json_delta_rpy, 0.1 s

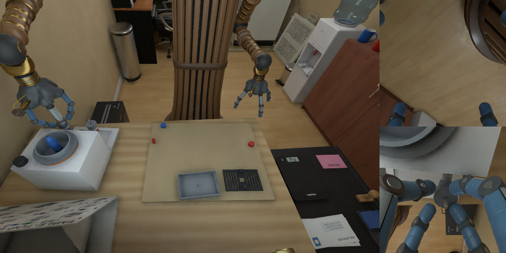R 553 -601 955, 3 2 -100, -68 -74 -3, 36, tips 0 -28 179, 27 0 179, 1 28 179, -28 0 179. L 200 323 752, 0 11 -99, 20 -97 -10, 195, tips 0 110 179, 110 0 179, 0 -110 179, -110 0 179. Base. Camera 1036 -112 1492, -65 4 -76, 1 100 4

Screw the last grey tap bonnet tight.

{"right": {"position": {"x": -1.3, "y": -1.7, "z": 4.5}, "rotation": {"roll": -0.7, "pitch": 1.0, "yaw": -0.9}}, "left": {"position": {"x": 0.2, "y": -0.3, "z": 0.1}}}
